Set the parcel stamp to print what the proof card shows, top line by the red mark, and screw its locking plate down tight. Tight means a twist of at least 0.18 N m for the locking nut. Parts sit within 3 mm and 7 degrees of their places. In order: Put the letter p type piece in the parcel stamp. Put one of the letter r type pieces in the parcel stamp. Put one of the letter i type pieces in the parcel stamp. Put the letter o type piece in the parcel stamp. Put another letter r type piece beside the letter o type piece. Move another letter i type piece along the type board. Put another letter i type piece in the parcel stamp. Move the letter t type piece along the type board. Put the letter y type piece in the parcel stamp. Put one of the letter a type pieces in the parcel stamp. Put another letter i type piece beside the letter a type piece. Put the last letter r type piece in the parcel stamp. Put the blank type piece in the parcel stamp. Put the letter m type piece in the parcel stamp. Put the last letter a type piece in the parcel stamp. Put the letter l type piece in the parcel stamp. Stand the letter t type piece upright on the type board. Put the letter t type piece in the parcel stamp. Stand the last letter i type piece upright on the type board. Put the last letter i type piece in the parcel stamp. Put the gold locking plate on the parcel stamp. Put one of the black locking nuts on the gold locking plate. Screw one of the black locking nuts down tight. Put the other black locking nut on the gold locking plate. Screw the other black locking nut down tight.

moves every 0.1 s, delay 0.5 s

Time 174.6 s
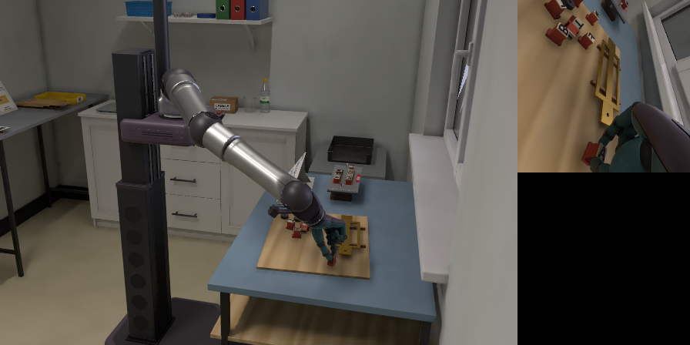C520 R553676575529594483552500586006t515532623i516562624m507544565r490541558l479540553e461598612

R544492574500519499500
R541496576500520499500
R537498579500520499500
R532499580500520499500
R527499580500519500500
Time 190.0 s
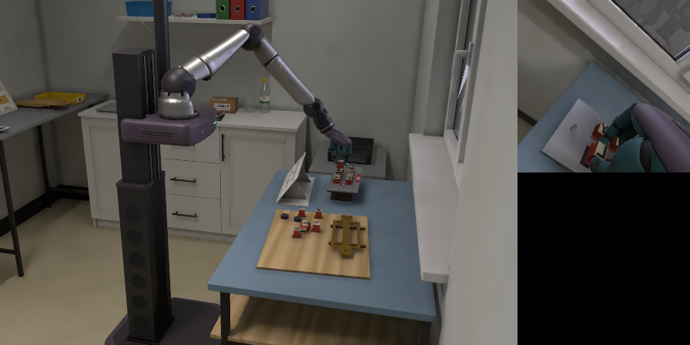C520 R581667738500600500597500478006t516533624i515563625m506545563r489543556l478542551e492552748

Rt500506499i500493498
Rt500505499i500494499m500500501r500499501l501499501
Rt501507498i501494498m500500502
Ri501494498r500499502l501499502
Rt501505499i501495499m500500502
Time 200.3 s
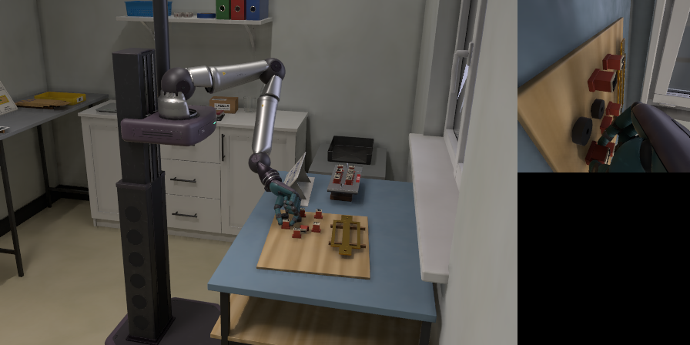C520 R524684636488563423599500484011t515528624i516564626m506544568r490541560l478541554e512580731

Rm500500502
Rm500500502r500500502
R499499499501500500500l500500501
R498496499505500499500m500500502
R498493497512500498500l501500501
R498488495524500497500m500500501
R498484493534500495500
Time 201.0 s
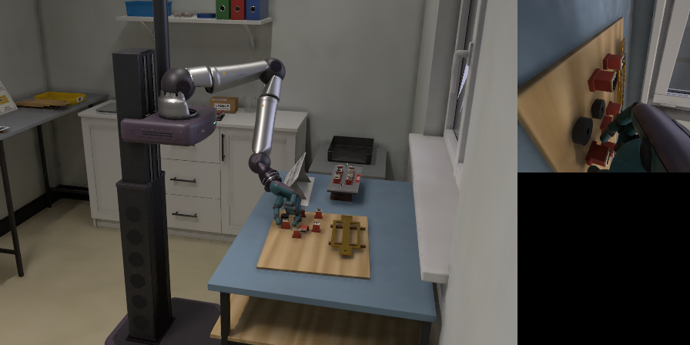C520 R524684636488563423599500484021t515522624i515572626m507544572r490541565l478539558e512580731

R498482492540500493500
R497483491542500493500
R497485492540500493500
R498488492536499494500
R498491493529499495500
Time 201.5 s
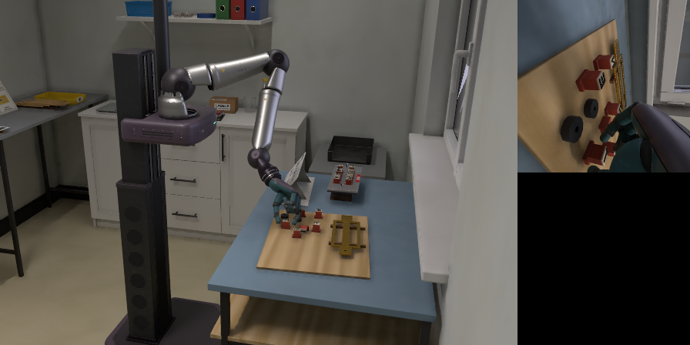C520 R524682636490579440599501484021t515522624i515572626m507544574r490541566l479539559e515564711

R498494494520500496500
R498497496512500498500
R499499499506500499500
hold
hold
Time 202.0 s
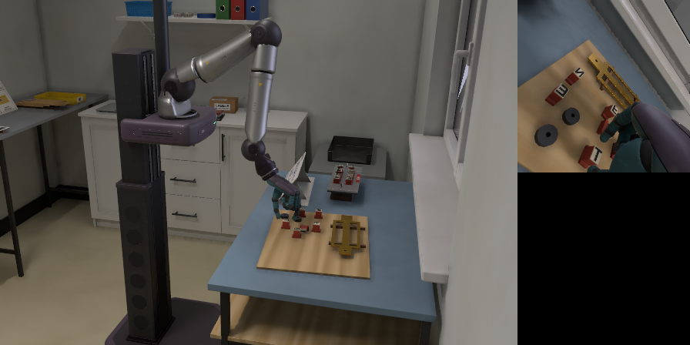C520 R524678635497599485599500485021t515522624i515572626m507544574r490541566l479539559e505543670

hold
hold
hold
hold
R499499501
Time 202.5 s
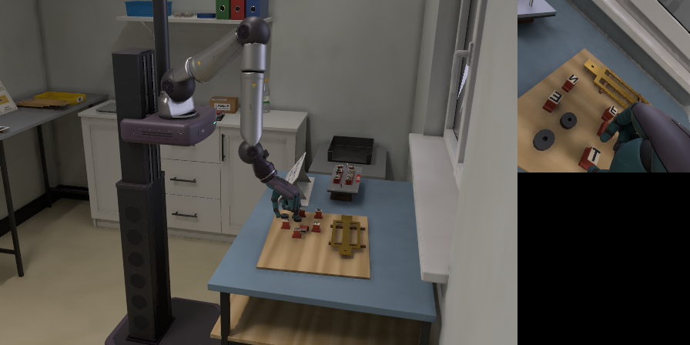C520 R524677634500600500599500485021t515522624i515572626m507544574r490541566l479539559e496540654

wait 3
R499510500500501500500t500501500i500497499
R500518499t500508499i501490498m500500499r500500499l500501499
R500518499t500503500i500497500m499500500r500499500l500501500
R500510499500501500500t500509498i501492498m500500499r500500499l500500499
Rt500499501i500503501m500500501r500500501l500500501
hold
Rt500496501i499504501
hold
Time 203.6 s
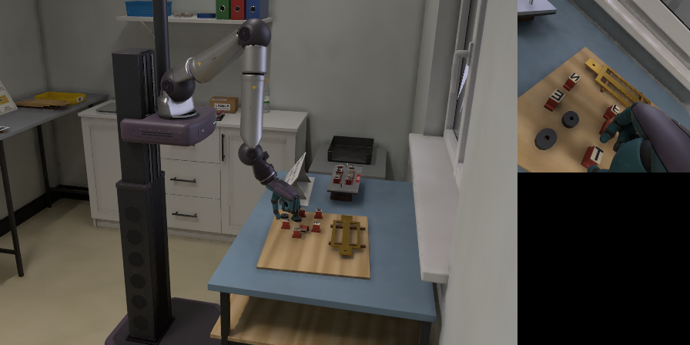C520 R524680634500600500599500484014t515526624i516566625m507544574r490541565l479539559e498544653

Rt500506500i500495500
hold
hold
Rt500504499i500497499
R499494501t501508498i501492498m500500498r500500498l501500498
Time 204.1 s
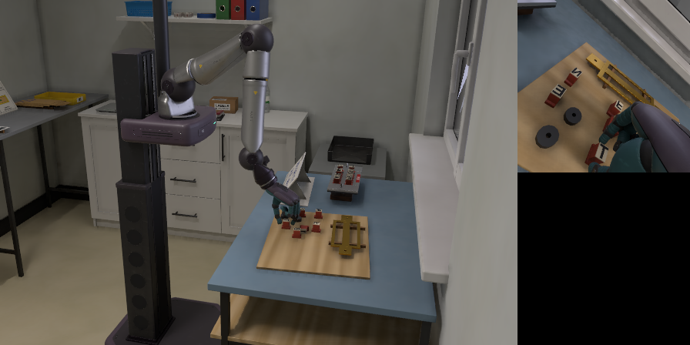C520 R524682634500600500599500483015t515526625i515568625m506544574r490541566l478539560e499545653

R499484501t501513496i502487496m500500497r500500497
R503468506t501513496i502486496m500500497l501500497
R509451514m500500497r500500497e480456525
R520446530t501513496m500500497r500500497l501500497
R530452546500501500500t501512496i502488496m500500497
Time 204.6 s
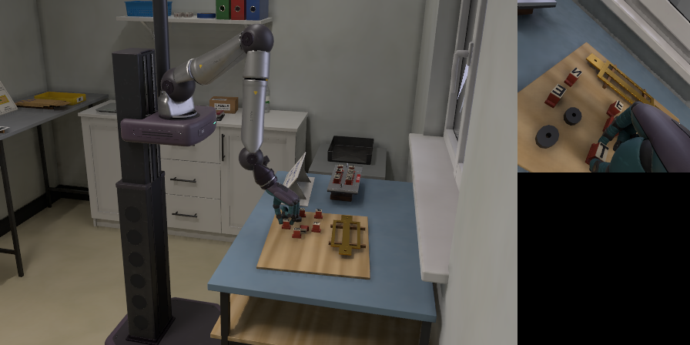C520 R524682634500600500599500483007t515531625i516564625m507544574r490541566l478539560e499545653

R539465560t501511497i502489497m500500497r500500497l500500498
R544477567500501500500t500510497i501490497m500500497l500500498
R546486570500501500500m500500497r500501497l500500498
R547493571t501509497m500500497r500501497l500501498
R547496571500501500500i501491497m500500497
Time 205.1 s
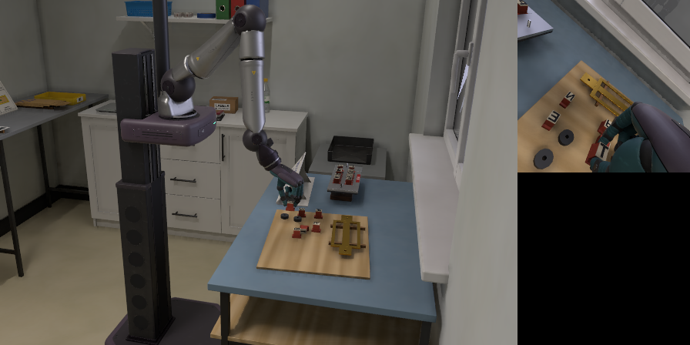C520 R528666640500600500599500483006t515532624i516562625m507544570r490540562l479539556e493531660

R548498571500502500500t501509498r500501498l500501499
R548499571t501510497i502490497m500501498l500501499
R547499572t501513496i502488496r500501499
R547499571500501499500t501514496i502487496r500501499l500501499
R547499571500501499500
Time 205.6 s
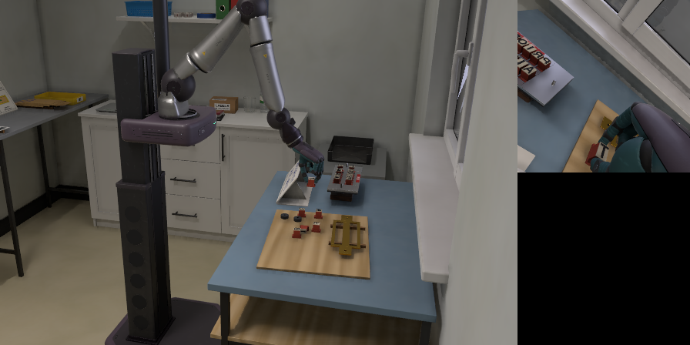C520 R550658671500600500598500481006t515532624i515562625m507544565r490541557l479540552e495524690

R547499570500502499500
R547499570
R543502565
R537506557t501512496i502488496r499501500
R527510542500501499500
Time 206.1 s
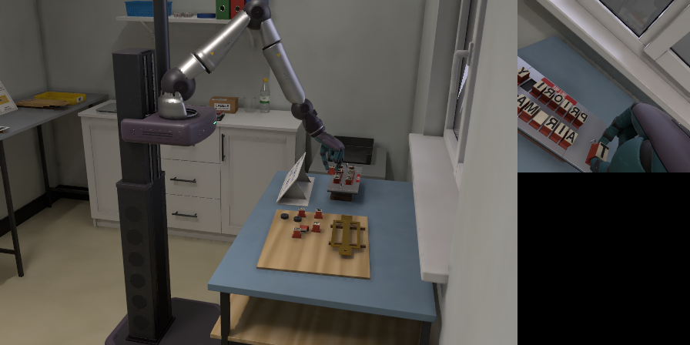C520 R570658702499600500598501479006t515532624i515562625m507545563r490542556l478542551e497532717

R516513525
R506511511
R501507502
Rt501514496i502487496
hold
